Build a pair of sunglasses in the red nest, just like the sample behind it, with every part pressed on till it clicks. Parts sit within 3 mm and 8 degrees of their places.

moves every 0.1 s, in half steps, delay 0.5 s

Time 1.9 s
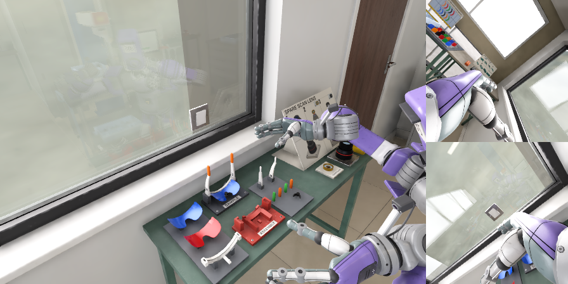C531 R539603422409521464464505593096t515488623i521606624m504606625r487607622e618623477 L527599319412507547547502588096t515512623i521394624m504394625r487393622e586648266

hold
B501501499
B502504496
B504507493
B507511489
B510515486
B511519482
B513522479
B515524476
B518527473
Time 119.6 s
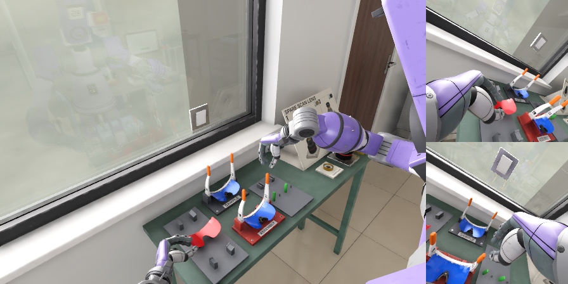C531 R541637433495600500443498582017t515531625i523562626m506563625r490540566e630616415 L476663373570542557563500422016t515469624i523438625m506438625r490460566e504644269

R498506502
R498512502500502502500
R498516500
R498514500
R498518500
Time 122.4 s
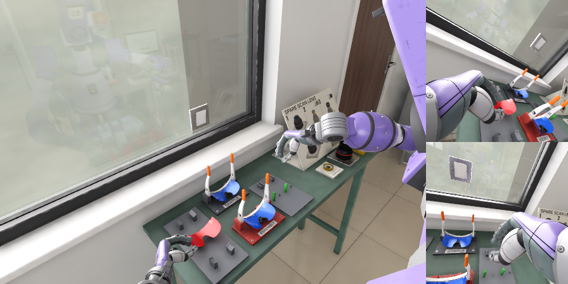C531 R557634438460592503478487597017t515530625i523562626m506563625r490540566e654608409 L476663373570542557563500422016t515469624i523438625m506438625r490460566e504644269

R547530513495536534500
R547530513495536534500
R541526510495532530500
R529520507496524524500
R517514505498516516500
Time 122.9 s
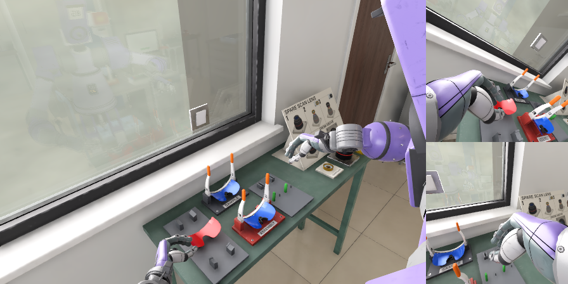C531 R565637441441580510504490599017t515530625i523562626m506563625r490540566e666609401 L476663373570542557563500422016t515469624i523438625m506438625r490460566e504644269

hold
R502502502
hold
hold
hold
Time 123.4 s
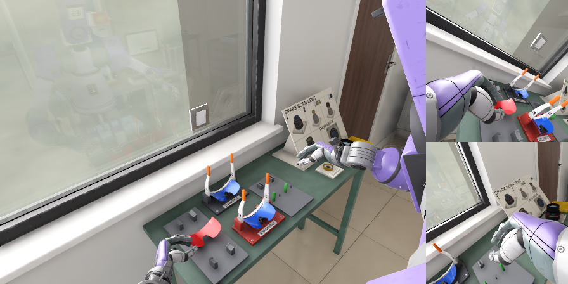C531 R575642444426562526533499594017t515530625i523562626m506563625r490540566e670631380 L476663373570542557563500422016t515469624i523438625m506438625r490460566e504644269

hold
hold
hold
hold
hold
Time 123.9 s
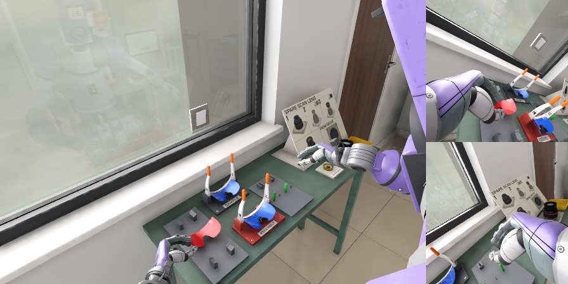C531 R576643444426561527535500594017t515530625i523562626m506563625r490540566e670633378 L476663373570542557563500422016t515469624i523438625m506438625r490460566e504644269

hold
hold
hold
hold
hold
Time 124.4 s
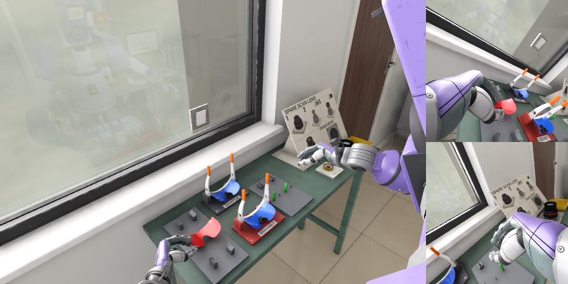C531 R576643444426561527535500594017t515530625i523562626m506563625r490540566e670633378 L476663373570542557563500422016t515469624i523438625m506438625r490460566e504644269

done
